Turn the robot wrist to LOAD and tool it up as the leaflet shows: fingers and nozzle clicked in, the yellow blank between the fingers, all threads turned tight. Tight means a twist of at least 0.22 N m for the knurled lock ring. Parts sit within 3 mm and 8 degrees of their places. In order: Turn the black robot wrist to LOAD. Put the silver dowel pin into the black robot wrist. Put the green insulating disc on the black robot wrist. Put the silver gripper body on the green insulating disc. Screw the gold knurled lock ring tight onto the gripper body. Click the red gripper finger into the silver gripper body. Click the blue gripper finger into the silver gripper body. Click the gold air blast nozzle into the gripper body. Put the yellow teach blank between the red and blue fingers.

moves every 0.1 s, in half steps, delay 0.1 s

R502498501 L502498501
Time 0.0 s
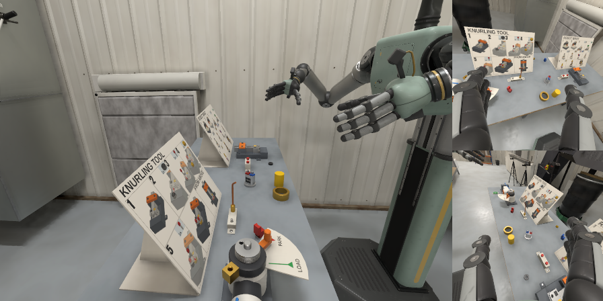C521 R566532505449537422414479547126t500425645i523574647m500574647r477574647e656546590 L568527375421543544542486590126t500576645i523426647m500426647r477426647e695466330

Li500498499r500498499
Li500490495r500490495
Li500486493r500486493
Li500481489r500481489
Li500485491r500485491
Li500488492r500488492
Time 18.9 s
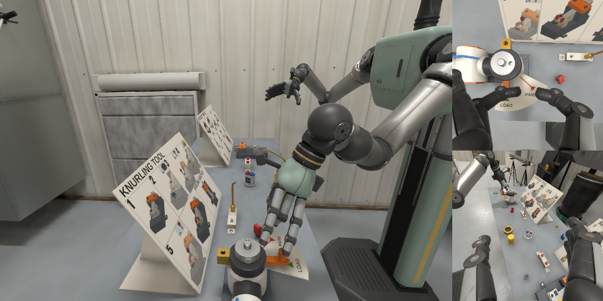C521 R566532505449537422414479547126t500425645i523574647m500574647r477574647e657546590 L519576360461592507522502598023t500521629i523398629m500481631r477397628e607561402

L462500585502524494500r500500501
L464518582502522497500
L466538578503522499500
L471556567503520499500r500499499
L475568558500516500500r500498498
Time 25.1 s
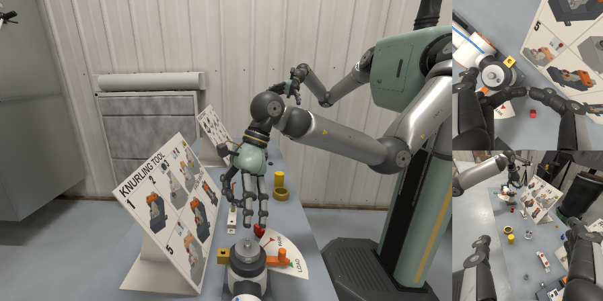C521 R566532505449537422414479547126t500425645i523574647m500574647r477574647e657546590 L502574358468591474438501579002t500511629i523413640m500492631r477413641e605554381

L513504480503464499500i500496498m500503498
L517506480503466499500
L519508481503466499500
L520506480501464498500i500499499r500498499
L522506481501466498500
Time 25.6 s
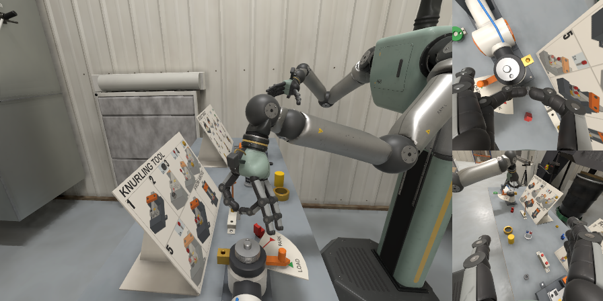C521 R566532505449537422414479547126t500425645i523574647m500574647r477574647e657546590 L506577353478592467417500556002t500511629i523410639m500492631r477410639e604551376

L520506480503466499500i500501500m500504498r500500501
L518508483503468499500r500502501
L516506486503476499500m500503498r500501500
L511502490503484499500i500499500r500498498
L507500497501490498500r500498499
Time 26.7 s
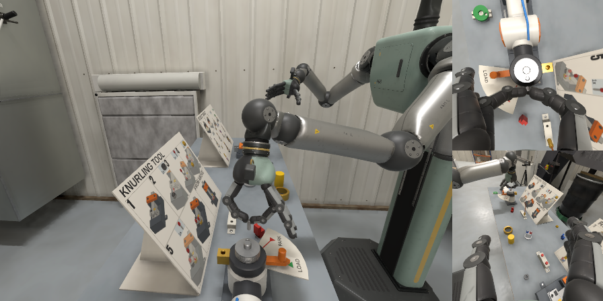C521 R566532505449537422414479547126t500425645i523574647m500574647r477574647e657546590 L511579348489593464405500531002t500511629i523410639m500492631r477409638e603548373

L497510472507500504500
L497516479
L499516490
L502508497
L503502499
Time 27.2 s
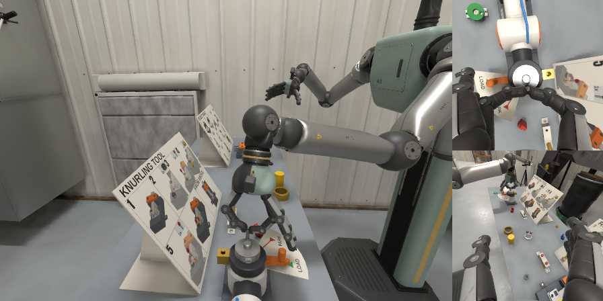C521 R566532505449537422414479547126t500425645i523574647m500574647r477574647e657546590 L510583344487594467405498531002t500511629i523410639m500492631r477409638e603549375

hold
hold
hold
L501500498507500497500
L499504497513500494500
L500504500511500498500
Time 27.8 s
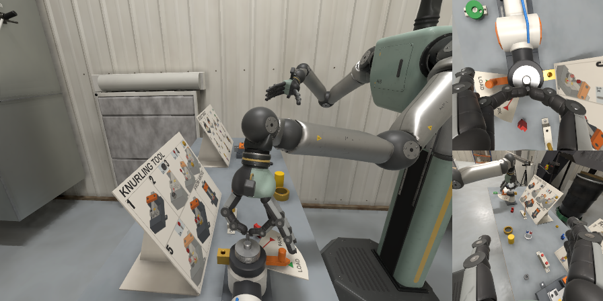C521 R566532505449537422414479547126t500425645i523574647m500574647r477574647e657546590 L509583344489595472405498531002t500511629i523410639m500492631r477409638e601547376

L502504501
L503504499500500500500
L503504499
L502502501
L502502501
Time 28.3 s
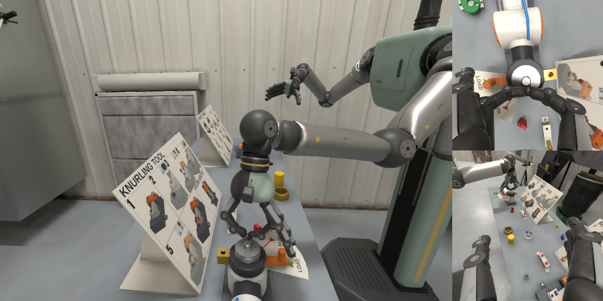C521 R566532505449537422414479547126t500425645i523574647m500574647r477574647e657546590 L509585344489596473405498531002t500511629i523410639m500492630r477409638e601547376

hold
hold
hold
L504506500
L504512500
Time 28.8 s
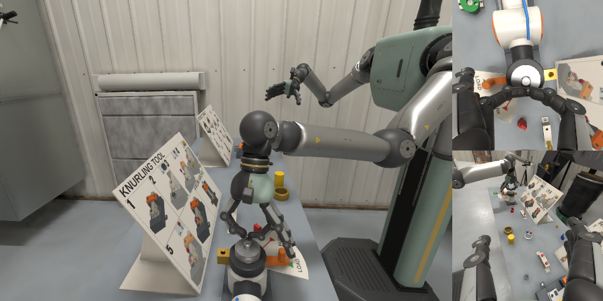C521 R566532505449537422414479547126t500425645i523574647m500574647r477574647e657546590 L509586344489596473405498531002t500511629i523410639m500491630r477409638e601548377

L502510501
hold
hold
L502502501m500503499
L502498501t500499500m500501500
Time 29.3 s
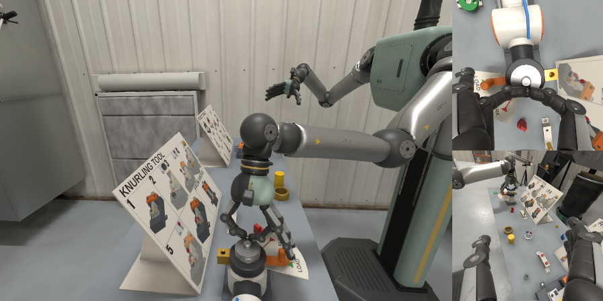C521 R566532505449537422414479547126t500425645i523574647m500574647r477574647e657546590 L509586344489596473405498531003t500511628i523410639m500491631r477409638e601548377

Lt500501500m500499500
hold
Lt500502500m500499500
Lt500502500m500499500
Lt500504500m500496500
Lt500504500m500495500
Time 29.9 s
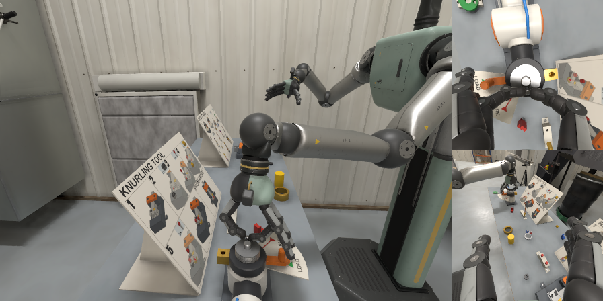C521 R566532505449537422414479547126t500425645i523574647m500574647r477574647e657546590 L509586344489596473405498531007t500513628i523410639m500489631r477409638e601548377

Li500497498r500497498
Li500492495r500493495
Lt500501501i500491493r500491493
Lt500501501i500492494r500493494
Li500494495r500495496
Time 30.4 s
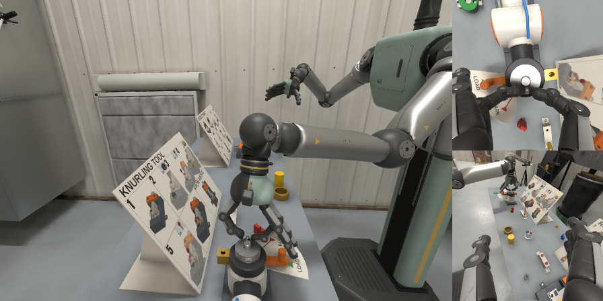C521 R566532505449537422414479547126t500425645i523574647m500574647r477574647e657546590 L509586344489596473405498531015t500517629i523401633m500485631r477401632e601548377

Lr500497497
Lr500498498
Li500498498
L502496501
L504482505
L506464509
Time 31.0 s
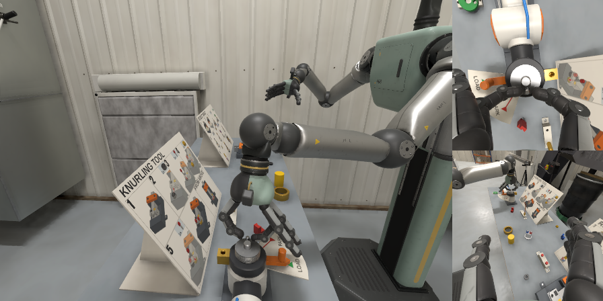C521 R566532505449537422414479547126t500425645i523574647m500574647r477574647e657546590 L509585344489596473405498531015t500517629i523399631m500485631r477398629e601548377

L507456512
L507458512
L505474508
hold
hold
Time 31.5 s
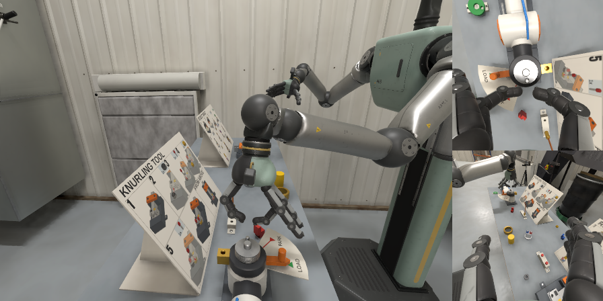C521 R566532505449537422414479547126t500425645i523574647m500574647r477574647e657546590 L510577347489596473405498531015t500517629i523399631m500485631r477398629e601546375

hold
Lt500506506i500501501m500494506r500503503
Lt500521516i500509507m500478515r500511509
Lt500540517i500519512m500457516r500521514
Lt500547510i500524513m500451508r500522513
Lt500537503i500518509m500465501r500518509
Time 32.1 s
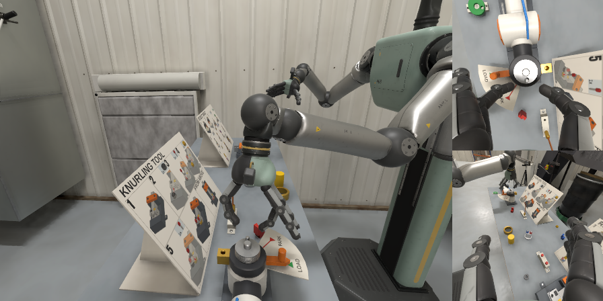C521 R566532505449537422414479547126t500425645i523574647m500574647r477574647e657546590 L510577346489596473405498531073t500543646i523412640m500453648r477412640e601546375

hold
Lt500512497m500494499
Lt500506498
Lt500502498i500502500m500501499r500502500
L503494499t500497499i500505500m500505500r500505500
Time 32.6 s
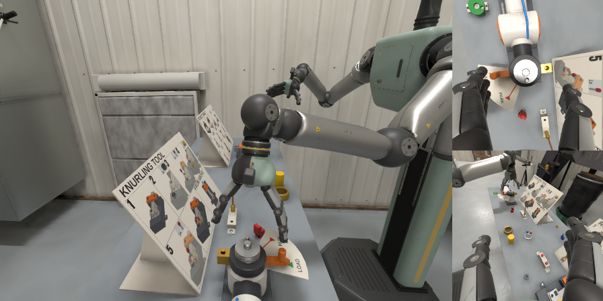C521 R566532505449537422414479547126t500425645i523574647m500574647r477574647e657546590 L510577346489596473405498531126t500574645i523427647m500427647r477426647e601546375

L503492499t500493500i500508500m500508500r500508500
Lt500491500i500509500m500509500r500510500
Lt500490500i500510500m500510500r500510500
Lt500492500i500510500m500510500r500510500
Lt500493500i500511500m500511500r500510500
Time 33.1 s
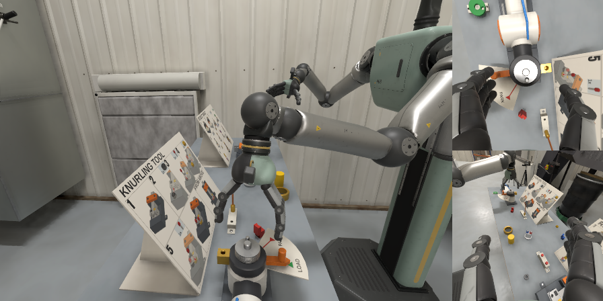C521 R566532505449537422414479547126t500425645i523574647m500574647r477574647e657546590 L510577346489596473405498531105t500563645i523439647m500440647r477440647e601546375

Lt500494500i500511500m500511500r500511500
Lt500494499i500511500m500511500r500511500
Lt500493499i500504500m500504500r500504500
R503494499 L502494501t500492499i500505500m500504500r500504500
R503486499e497488498 L502484501t500491500r500503500e500488504
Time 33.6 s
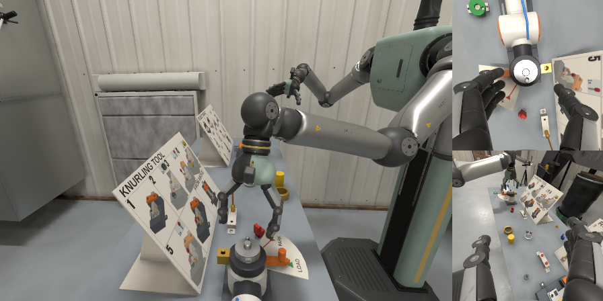C521 R566532505449537422414479547126t500425645i523574647m500574647r477574647e656546590 L510577346489596473405498531083t500554645i523453647m500453647r477453647e601546375

R503474499e498474499 L503472499t500500501i500502500e501476503
R503462499e498464499 L504462500t500498501i500504500m500504500r500505500e498462503
R504452500e494458498 L504452500t500499500i500501500m500501500r500501500e496454502
R502444501e490452501 L503444499e494450501
R502450501e493454500 L500448500t500496500i500501500m500501500r500501500e494452501
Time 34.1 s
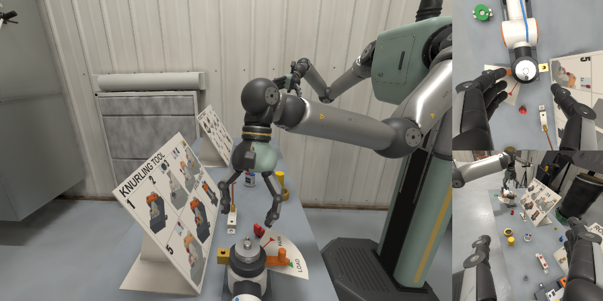C521 R566522505449537422414479547126t500425645i523574647m500574647r477574647e656536590 L510567346490596473405498531075t500549646i523457647m500457647r477457647e601536375

R503460499e498460499 L500458500t500494500i500502500m500503500r500503500e496456502
R503458499e498460499 L502460501t500498500i500499500m500499500r500499500e496456502
R503458499e498460499 L504458500t500499500i500500499m500499500r500499500e496456502
R503458499e498460499 L504458500i500498500m500498500r500498500e496458502
R503458499e497460498 L503456499t500500499i500499500e496456502
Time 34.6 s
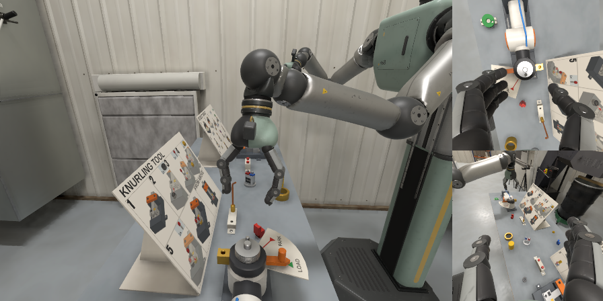C521 R566511505449537422414479547126t500425645i523574647m500574647r477574647e656524590 L510555346490596473405498531071t500545646i523457646m500457647r477457647e601525375

R503456502e497458498 L503456499e496454502
R502456501e498458499 L503456499e496454502
R503456499e496458500 L503454499e496454502
R503460499e498462499 L502460501e496458502
R503460499e498462499 L502460501e496458502
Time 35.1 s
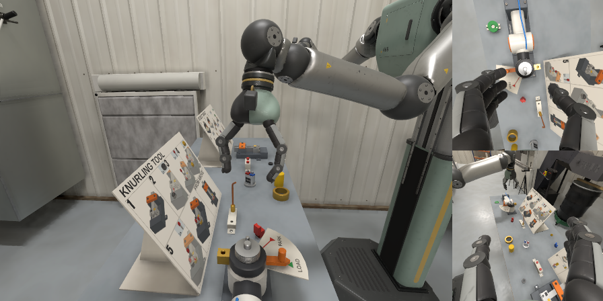C521 R566498505449537422414479547126t500425645i523574647m500574647r477574647e656513590 L510542346489596473405498531072t500545645i523456647m500456647r477456647e601513375

R503464502e499464497 L503464499e498460503
R503474502e505468496 L503472499e500464504
R503488499 Le498478503
L503496502
hold
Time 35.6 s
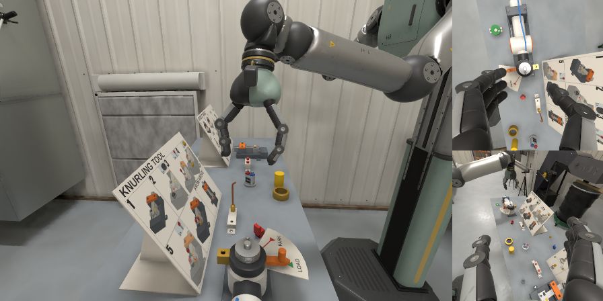C521 R566492505449537422414479547126t500425645i523574647m500574647r477574647e657506590 L510537346489596473405498531072t500545645i523456647m500456647r477456647e601507375

hold
L503496499
R504496500
B503501500
B511504500
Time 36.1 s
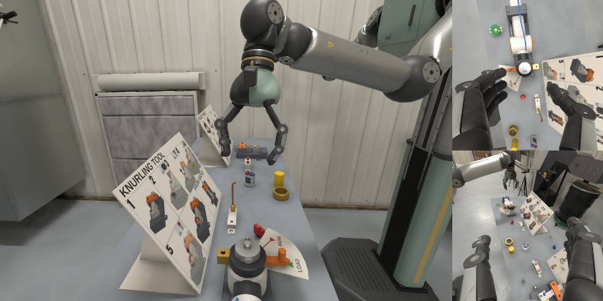C521 R566492505449537422414479547126t500425645i523574647m500574647r477574647e656506590 L510536346489596473405498531072t500545645i523456647m500456647r477456647e601506375

B522509500
B532512500
B540515500
B545517500
B548519500
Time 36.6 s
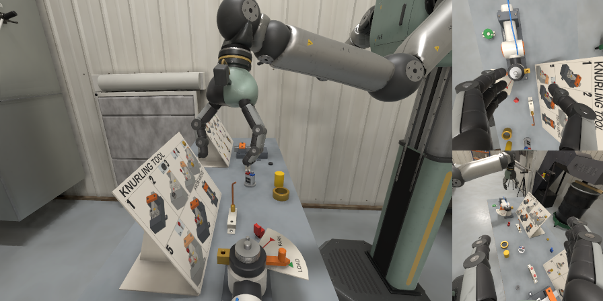C521 R546493500449537422414480547126t500425645i523574647m500574647r477574647e637506585 L490537342490596473405498531072t500545645i523456647m500456647r477456647e581506370

B549519500
B547518500
B543517500
B538515500
B531511500
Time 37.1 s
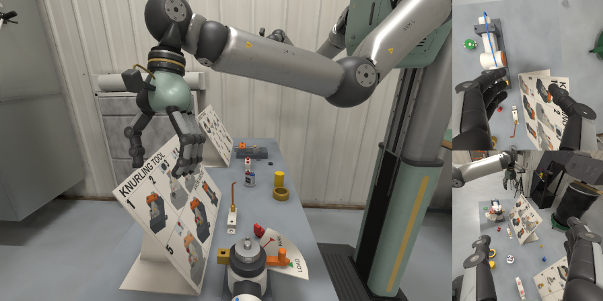C521 R522492494449537422414480547126t500425645i523574647m500574647r477574647e612506578 L467537335490596473405498531072t500545645i523456647m500456647r477456647e556507363

B522508500
B511504500
hold
hold
hold
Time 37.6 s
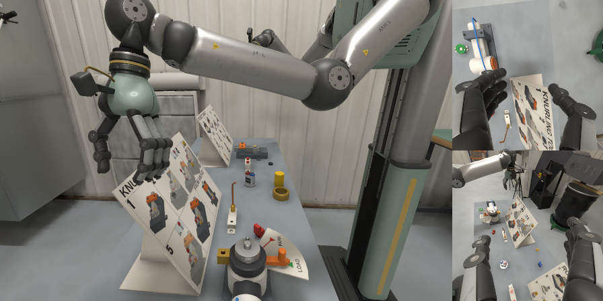C521 R514492491449537422414479547126t500425645i523574647m500574647r477574647e606506577 L459536333490596473405498531072t500545645i523456647m500456647r477456647e550507361

hold
hold
hold
hold
hold
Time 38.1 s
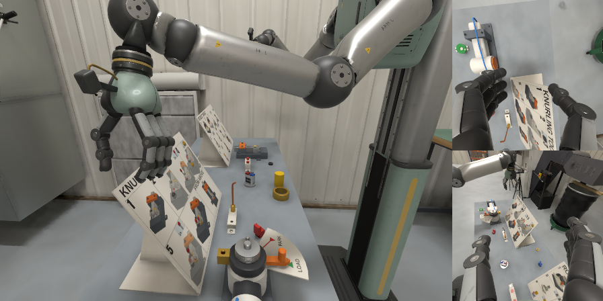C521 R514492492449537422414480547126t500425645i523574647m500574647r477574647e605506577 L458537333490596473405498531072t500545645i523456647m500456647r477456647e550506362

hold
hold
L525500490496508502500
L552500479492516505500
L575502468490524505500
